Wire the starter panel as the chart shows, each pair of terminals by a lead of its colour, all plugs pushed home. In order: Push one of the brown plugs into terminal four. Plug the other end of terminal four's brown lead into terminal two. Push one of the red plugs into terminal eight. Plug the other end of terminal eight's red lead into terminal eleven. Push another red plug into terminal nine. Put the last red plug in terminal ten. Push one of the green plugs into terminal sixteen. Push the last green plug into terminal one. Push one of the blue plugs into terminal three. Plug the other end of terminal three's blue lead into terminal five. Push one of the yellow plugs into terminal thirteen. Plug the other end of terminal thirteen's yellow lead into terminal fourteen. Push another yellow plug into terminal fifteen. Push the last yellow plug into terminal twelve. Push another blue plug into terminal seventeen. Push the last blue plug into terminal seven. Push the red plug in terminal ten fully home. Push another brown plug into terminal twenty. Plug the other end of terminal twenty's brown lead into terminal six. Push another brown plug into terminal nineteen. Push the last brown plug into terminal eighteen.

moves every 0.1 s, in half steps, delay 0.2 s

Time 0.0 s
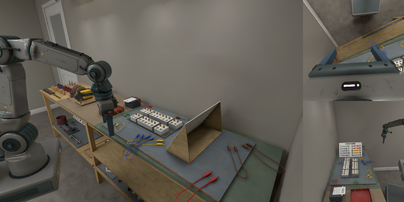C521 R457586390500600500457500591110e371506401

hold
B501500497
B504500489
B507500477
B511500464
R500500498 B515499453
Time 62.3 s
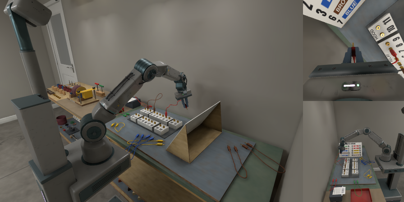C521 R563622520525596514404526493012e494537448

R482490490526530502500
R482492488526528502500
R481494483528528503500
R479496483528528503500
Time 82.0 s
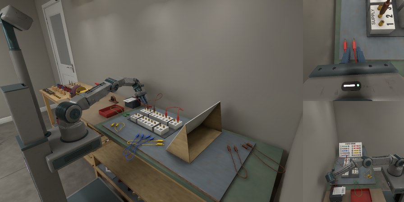C521 R486646601546579459434500425020e423583545

R531540473
R521532480
R509524490
R503514497
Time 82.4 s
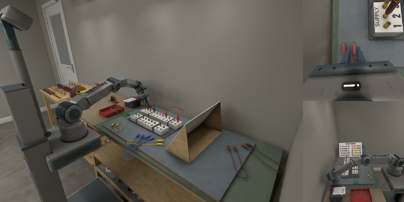C521 R491653596544581462434500425020e428581542

R500506500
hold
hold
R500504500500500502480
hold
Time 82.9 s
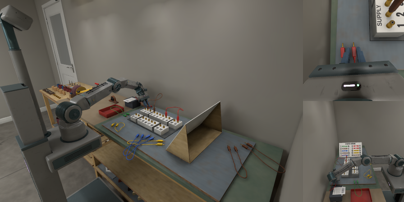C521 R491655595544581462434500425020e428582542

hold
hold
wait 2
R500470500502500500500
R500434500504498501500
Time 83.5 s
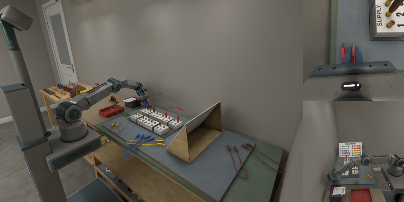C521 R491655595544581461434500425012e428582542

R500404498510498502500
R501398494514500503500e509416461
R503392495518500504500
R501390494519500505500
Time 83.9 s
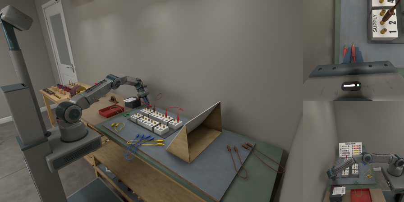C521 R491641595543583466435503424012e429568537

R501390496520500503500
R501390496520500503500
R503390495522500503500
R503390495522500503500
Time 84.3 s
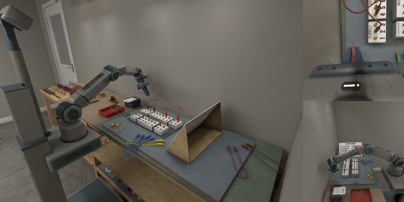C521 R492617594541588478435512425012e429551528

R503388497520502501500
R503388497520502501500
R503390497522502501500
R503388495522502501500
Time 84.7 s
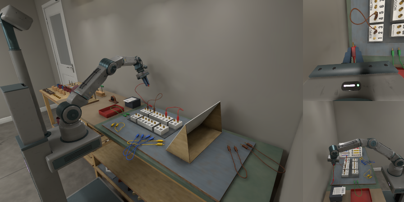C521 R492593594540591492434523429012e427541520

R503388497521502499500
R503388497521504499500
R504390493523504499500
R505390489523504499500
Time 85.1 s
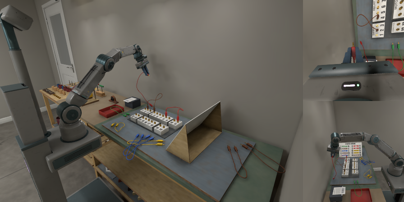C521 R493570593540592506433534434012e425535515

R504392474521508499500
R503400460518510500500
R505410437516512502500
R505420421514514503500
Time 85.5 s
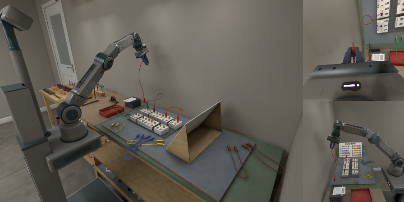C521 R494546589541589519430544443012e424532512

R504428415512516503500
R503434412512516503500
R505438409510516502500e490464430
R509442403510518502500e491468434
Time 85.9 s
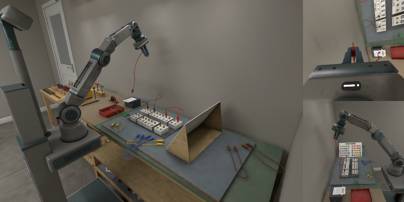C521 R495530572541588523424547456012e422523499

R514456398509520504500e486470437
R517468395509520506500e482474438
R522482392508520508500e482478438
R525492389508522508500e483480440
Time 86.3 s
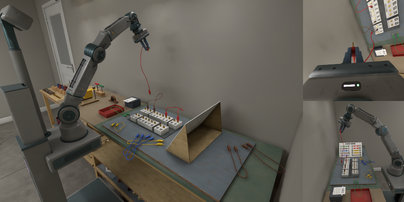C521 R497519552542587524418548470012e419517485

R527498389506524508500
R527500389506524508500
R528500392506522508500
R528502392506522508500
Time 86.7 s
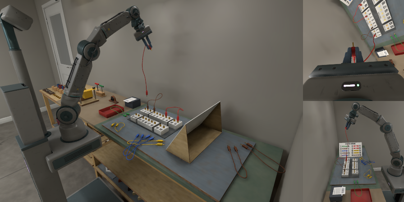C521 R503517528541588523412545487012e416513474

R526500391509522506500
R526500391509522506500
R527500389509522506500
R529502390509522506500
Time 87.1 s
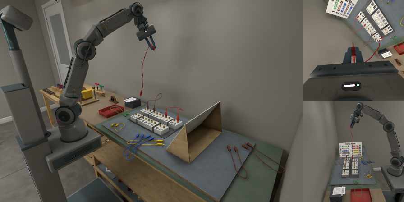C521 R508517505540589521409541504012e415512466

R528504392509522504500
R526512393509524504500
R518530399509524504500
R512552406511524507500
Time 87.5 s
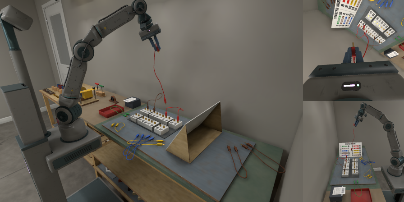C521 R514518482540589521409536521012e418513459

R505570419511522505500
R500584430511522505500
R494592439511520505500
R493596445513520505500
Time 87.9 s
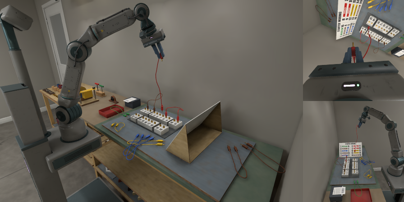C521 R517530463540589521413530539012e411511453

R497602454514520503500
R499604469514520503500
R503606488514518501500e490498489
R504608507514518501500e496500489
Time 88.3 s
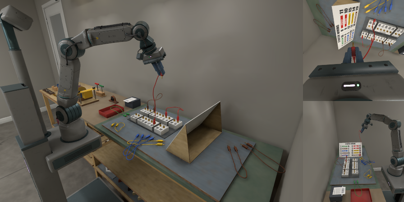C521 R516551452541588524419523554012e405509451

R507608522513518499500
R510604535513516499500
R512600546513514497500
R512592554515514497500
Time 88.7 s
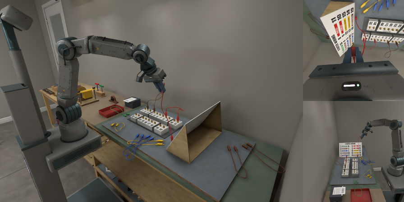C521 R518574454544586527427516566012e406510450

R509572574515516495500
R509550593514516493500
R508524605514514493500
R508508611514512493500
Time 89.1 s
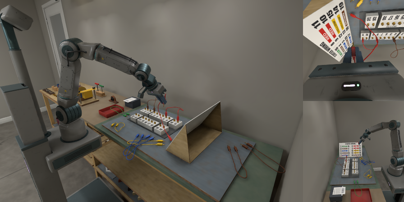C521 R520592468549581531435510576012e410511451

R508500613512512493500
R507500607510510492500
R505500567508506494500
hold
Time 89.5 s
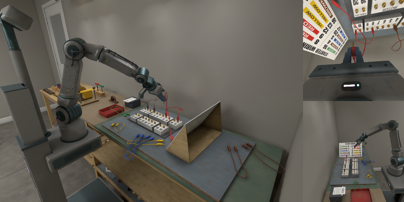C521 R522594491556576534443506582012e411510458

hold
R500498498
hold
R503504513
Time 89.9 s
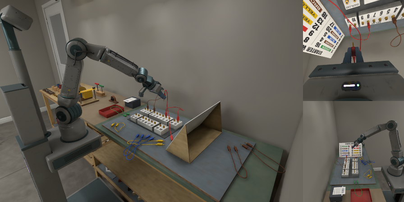C521 R522594497558573535445505583012e411511458

R511520548505506495500
R520542579510510492500
R527564583511510490500
R531580567511510488500
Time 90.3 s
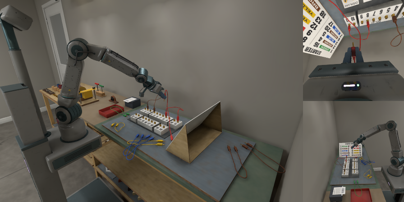C521 R524597503561571535447504585012e416512461

R533590553511510488500
R531594544509508490500
R521592532506506493500
R512584517
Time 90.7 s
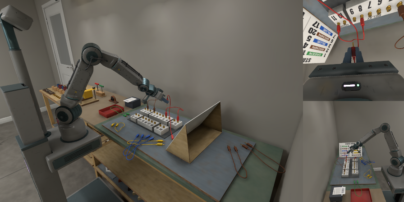C521 R530614517568564535454501589012e434523461

R503566505
R500546500500500498500
R498530500
R500518500
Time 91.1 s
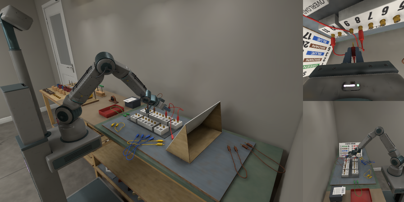C521 R533630520570562535456500590012e444532459

R500512500
R500508500
hold
R500502500
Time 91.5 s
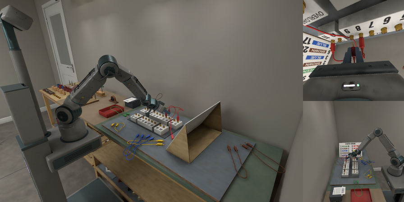C521 R533634520571561535456500590012e447534458

hold
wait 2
R503504497
R505508495
R505510497
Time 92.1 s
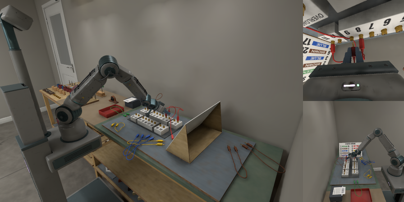C521 R533635521571561535456500590012e447535458

R502508500
R500510500
R498512500
hold
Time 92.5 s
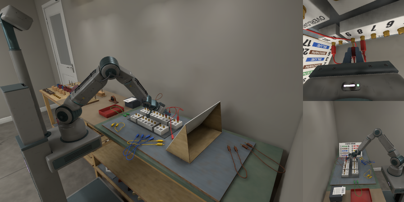C521 R533637520571561535456500590012e448536458

hold
hold
hold
hold
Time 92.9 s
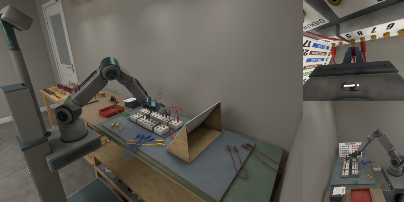C521 R533637520571561535456500590012e449537457

R500514500
R500524500
R500528500
R500530500
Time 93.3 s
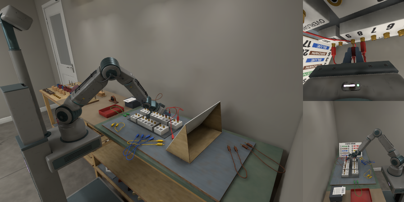C521 R533638520571561535456500590012e450538457

R500532500
R500530500
hold
R500524500
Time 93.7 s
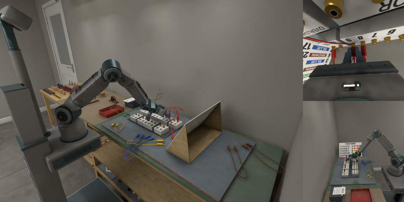C521 R533640520573559535456501590012e451540456

R500512500
R500500500
R500496500
hold
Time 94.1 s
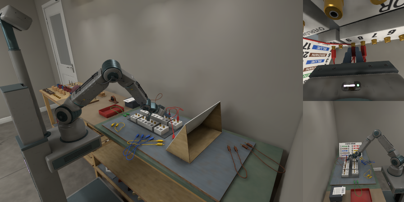C521 R533640520572560535456500590012e450539456

hold
hold
R500496500500500502510
R500496500500500502505
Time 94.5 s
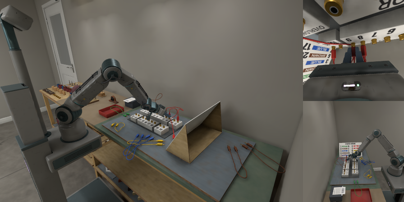C521 R533640520571561535456500590012e450539457

hold
hold
hold
hold
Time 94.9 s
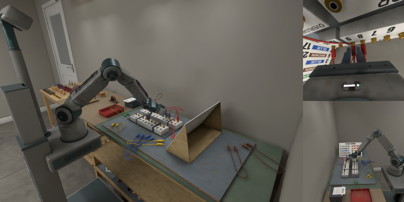C521 R533640520571562535456500590017e450538457

R477476484498500501500
R455456466492498506500
R446458452484496515500
R453480446476492521500
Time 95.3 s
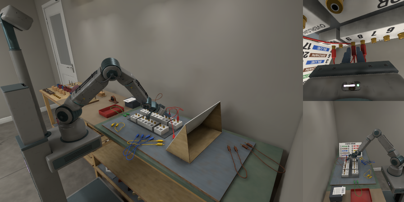C521 R531637518570563534455500590017e444532457

R469494449474490525500
R483498453475486527500
R495500462475484527500
R503504464477482525503
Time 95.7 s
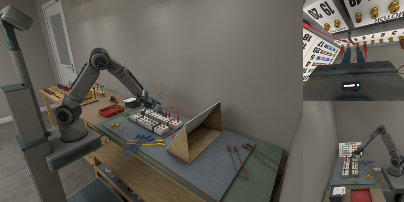C521 R522632507558577527449508586017e433522467

R507504469477482525500
R510506467477482525500
R513506470476480523500
R515508471476480523504
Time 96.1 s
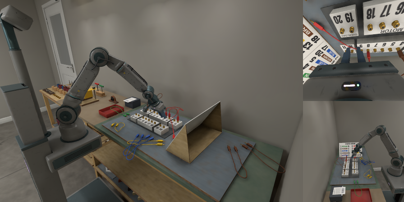C521 R523633500539590519436511576020e434524476

R519508472478480523500
R519508474476480523500
R521506472476480523500
R521506472476480523503e539546526
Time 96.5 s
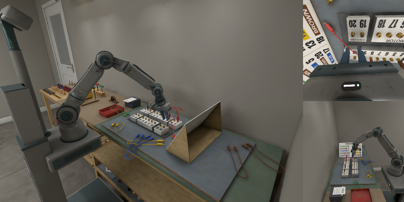C521 R526635494520598508424511564024e441531480

R523508473474480521500e539550528
R521508474473480518500
R521508472473482518500
R521508472473482518500
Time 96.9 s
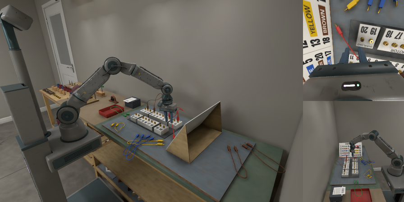C521 R531636488505599491414508550027e449541485

R519510474471480518500
R517510473470480515500
R514512475470482515500
R514516477470482515500
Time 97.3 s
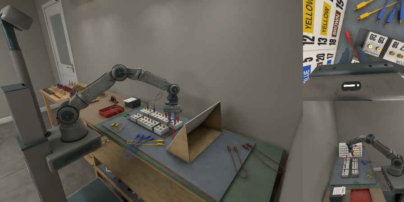C521 R535638482494595471407505535027e456553489

R509520480470484513500
R504520484473484510500
R498518489480488507500
R496516493486492505500
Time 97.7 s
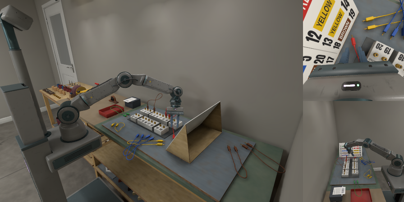C521 R537642477490586450403502523027e460564495

R495512495491496504500
R494510499493496502500
R496506499
R496504499498498500500
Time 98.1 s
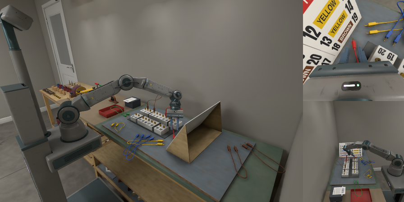C521 R536645476490580441401500517027e460567497

R498502500498500500500
hold
R500500500
hold
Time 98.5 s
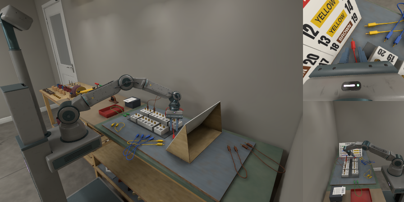C521 R536646476490579440401500516027e460567498

hold
hold
R496518483508492500500
R492536463515484499500
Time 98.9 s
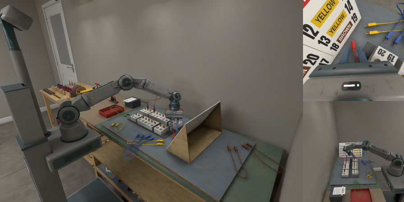C521 R536646476490579440401500516027e460567498

R491540459513488499500
R495536470506494499500
R497528485
R499516494
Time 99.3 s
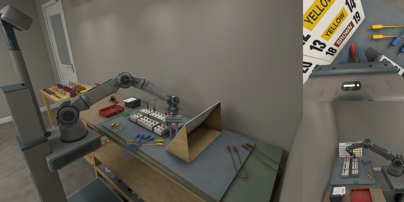C521 R534653469495584445400500508027e460562494

hold
R500504500
hold
hold
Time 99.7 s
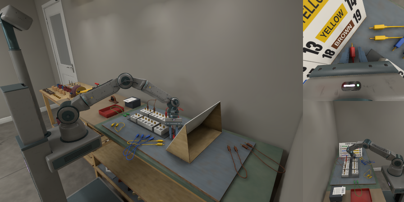C521 R534655468496584445400500508027e460563494

R500504500500500500473
hold
hold
hold
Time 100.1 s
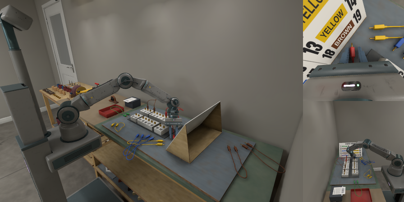C521 R534655468496584445400500508017e460563494

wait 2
R499470506506500501500
R499438512512502501500
R502426525522504501500
R502440535532506504500
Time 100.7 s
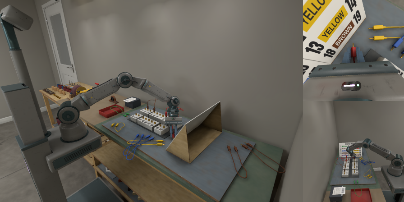C521 R534649469495586449400500508016e458559492

R505452540538508505500
R504456542540508503500
R504458544540506503500
R504458544538506503500
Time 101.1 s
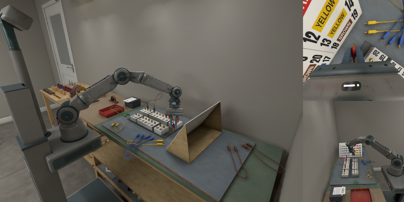C521 R535637477491596472401494512016e457552484

R504456542538506503500
R504456542540504503500
R504458542540504503500
R504458544539506501500
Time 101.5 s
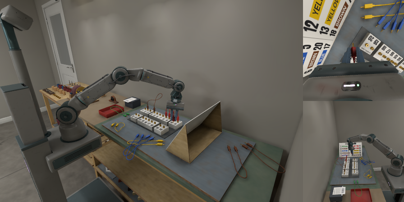C521 R536628486488599501402488513016e457549475

R504462544539506499500
R506464543540508497500
R509472541539510493500
R507478541535512490500
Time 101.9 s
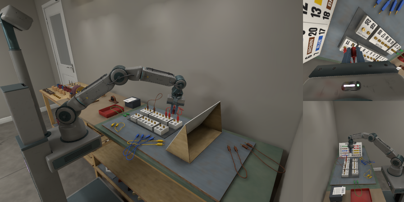C521 R537620495489595529402484514016e457548468

R505488538534516488500
R508494535530520485500
R509504531527522484500
R509508531525524481500
